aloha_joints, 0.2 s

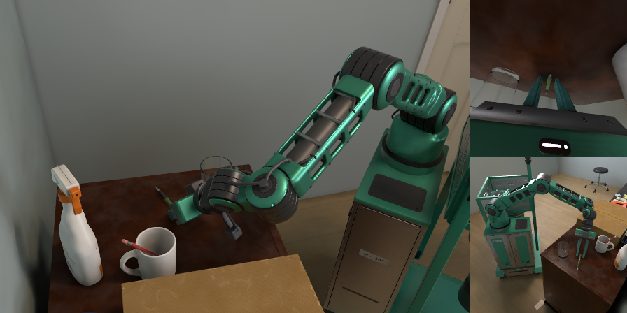R joints -72 56 2 66 66 42 45, 705 531 17, 59 -28 -75, 43 90 0, 32. Camera 276 1173 801, 33 -71 -62, -89 -46 6
[-1.261, 0.969, 0.035, 1.158, 1.152, 0.733, 0.793, 0.25]

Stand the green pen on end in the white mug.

[-1.261, 0.969, 0.035, 1.159, 1.151, 0.732, 0.794, 0.02]
